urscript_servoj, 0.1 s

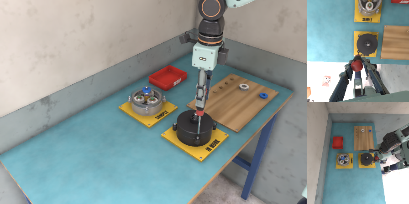R joints -16 14 4 108 -1 59 2, 442 142 1100, 0 0 -100, 30 -95 0, 32. Torso joints 416. Base. Camera 83 720 1583, 56 -57 -60, -72 -70 -1
servoj([-0.2741, 0.2387, 0.0655, 1.8790, -0.0157, 1.0229, 0.0403])
rq_move(196)
set_torso([0.416])
set_base([0.000, 0.000, 0.0000])

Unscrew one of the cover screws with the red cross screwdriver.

servoj([-0.3285, 0.2385, -0.0003, 1.8762, 0.0011, 1.0201, 0.5166])
rq_move(255)
